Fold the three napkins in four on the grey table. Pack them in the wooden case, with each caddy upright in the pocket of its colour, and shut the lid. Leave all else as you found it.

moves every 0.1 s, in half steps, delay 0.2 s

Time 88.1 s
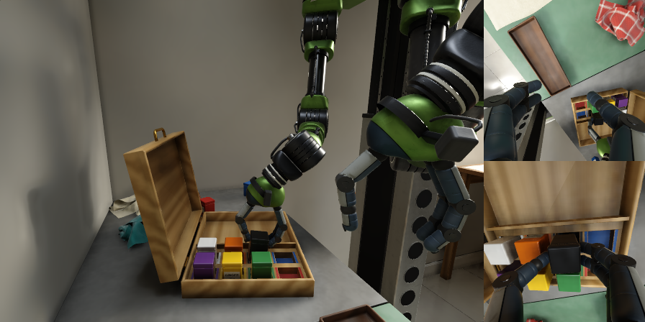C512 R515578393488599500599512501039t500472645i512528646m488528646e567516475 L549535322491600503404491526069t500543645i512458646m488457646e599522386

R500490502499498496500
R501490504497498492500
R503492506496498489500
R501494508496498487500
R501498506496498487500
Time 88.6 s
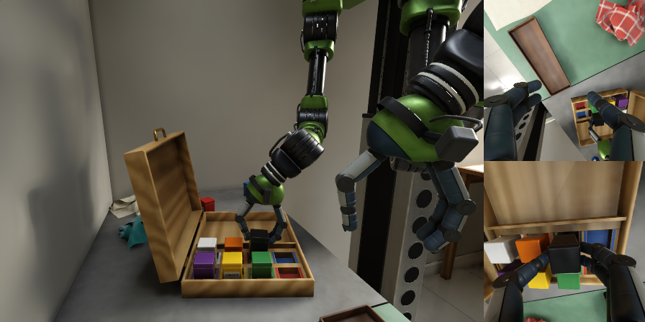C512 R515577393490599499599510501039t500472645i512528646m488528646e567516476 L549535322491600503404491526069t500543645i512458646m488457646e599522386

R501502506496500489500
R501508504
R502512502
R502514502
R502514502
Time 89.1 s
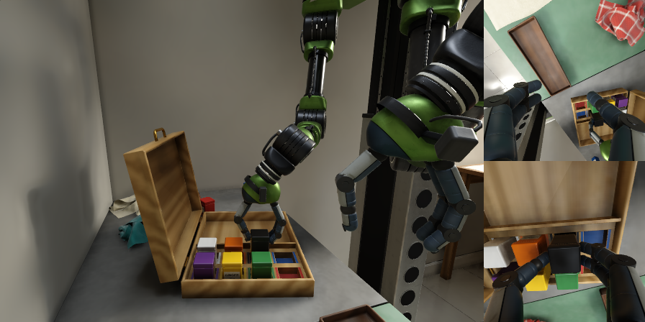C512 R515577394498600497600502502039t500472645i512528646m488528646e566516477 L549535322491600503404491526069t500543645i512458646m488457646e599522386

R500512502
R500512502
R500512502
R501512504
hold
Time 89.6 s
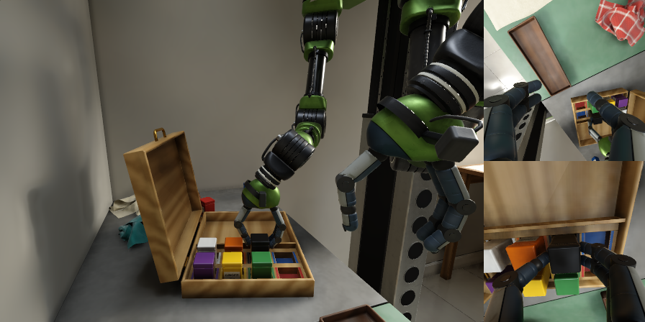C512 R515580394498600496600502502039t500472645i512528646m488528646e565516477 L549535322491600503404491526069t500543645i512458646m488457646e599522386

hold
R502500502
R502500502
hold
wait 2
Rt500505499i500495499m500495499
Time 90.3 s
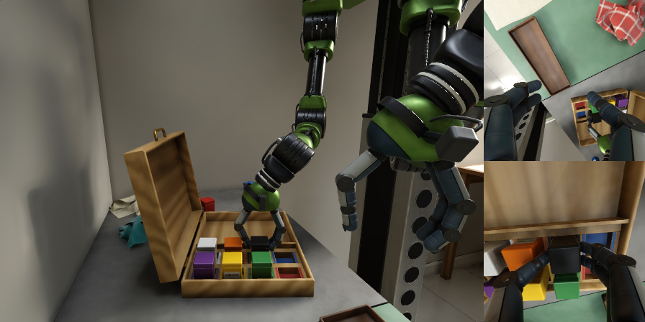C512 R515582394498600496600502502039t500472645i512528646m488528646e565516476 L549535322491600503404491526069t500543645i512458646m488457646e599522386

Rt500501500i500499500m500499500
Rt500498500i500502500m500502500
Rt500498500i500503500m500503500
Ri500502500
hold
Rt500499500
hold
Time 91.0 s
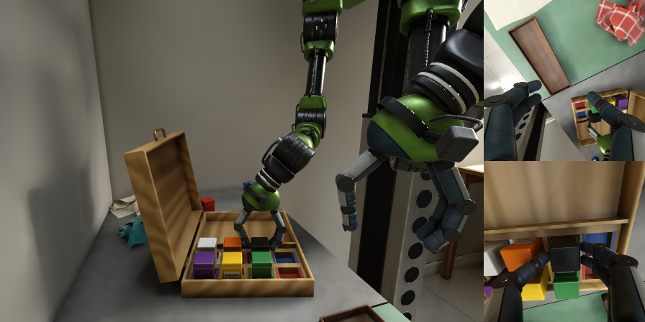C512 R515582394498600496600502502043t500470645i512531647m488531647e565516476 L549535322491600503404491526069t500543645i512458646m488457646e599522386

hold
R501478504t500498500
R501456506t500496500i500502500m500502500
R499438518502508502500
R497432539503518504500t500496500i500504500m500503500
R490442571505526505500t500497500m500503500
R483456600505530505500t500496500i500504500m500504500
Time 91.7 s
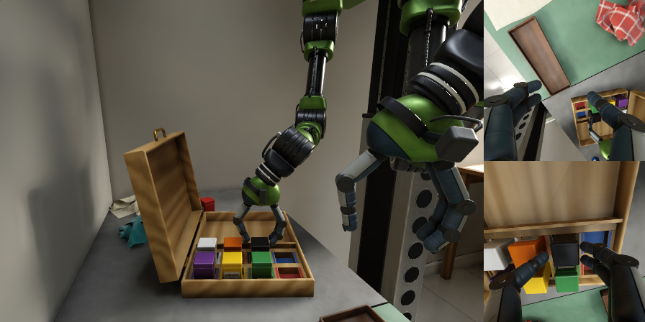C512 R515577395498600496600502501048t500467645i512532647m488532647e566516477 L549535322491600503404491526069t500543645i512458646m488457646e599522386

R476472622505530505500
R472480633505528505500t500496500i500504500m500504500
R471488637505528505500
R468492635505528505500
R466496634503532504500
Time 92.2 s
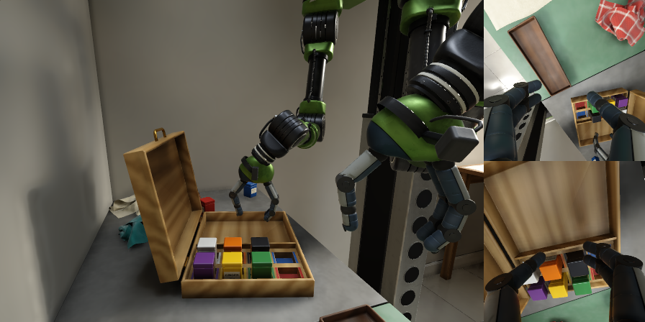C512 R512569410494600499599506485056t500463645i512536646m488536647e568521488 L549535322491600503404491526069t500543645i512458646m488457646e599522386

R462498632502536502500
R455500631502540502500
R449500628502540500500
R440502626502540500500
R433502621500540500500
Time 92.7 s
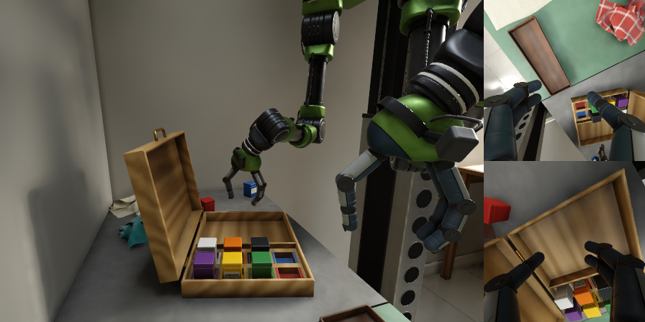C512 R505568438492600503592508462061t500461645i512538646m488538647e572524502 L549535322491600503404491526069t500543645i512458646m488457646e599522386

R428504614502542502500
R422506603502544502500
R412512580502544502500
R404522557500542502500
R402544535500536502500
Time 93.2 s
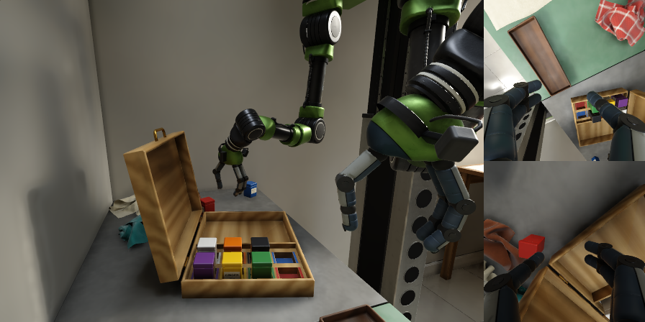C512 R492569461494600505578508438061t500461645i512539646m488538647e572524506 L549535322491600503404491526069t500543645i512458646m488457646e599522386

R412564521500530502500
R440574514500520500500
R467572510500512500500
R489550508
hold
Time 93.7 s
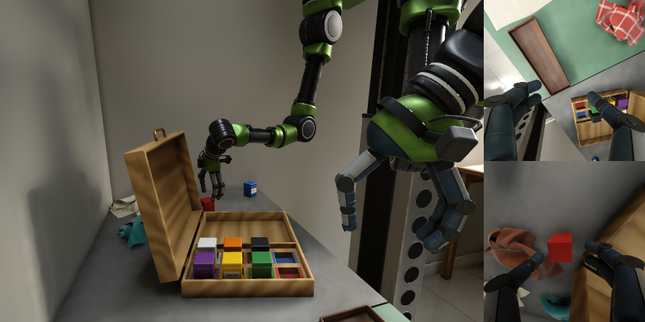C512 R475578469495600507562508422061t500461645i512539646m488538647e560522500 L549535322491600503404491526069t500543645i512458646m488457646e599522386

hold
hold
hold
hold
Rt500505500i500495500m500495500
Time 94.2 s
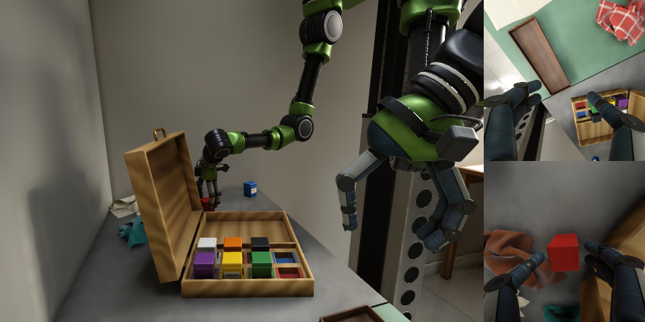C512 R473584469495600507560508420061t500461645i512539646m488538647e558521499 L549535322491600503404491526069t500543645i512458646m488457646e600522386

hold
Ri500495500m500495500
Rt500505500i500495500m500495500
Rt500505500i500495500m500495500
Ri500495500m500495500
Rt500504500i500495500m500495500
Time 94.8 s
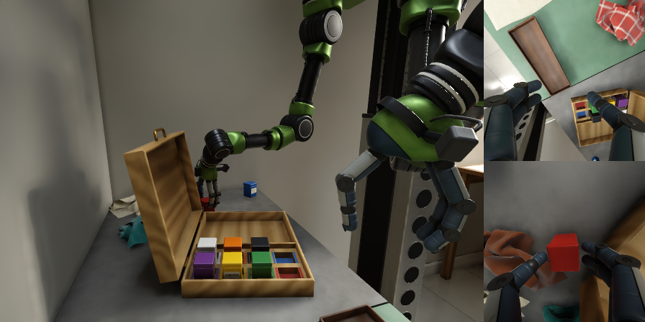C512 R473584469495600507560508420051t500466645i512533647m488533647e558521499 L549535322491600503404491526069t500543645i512458646m488457646e599522386

Rt500504500i500495500m500495500
Rt500499500i500495500m500499500
Rt500502500i500498500m500498500
Rt500507499i500496499m500495499
R500500502t500512497i500494498m500492498
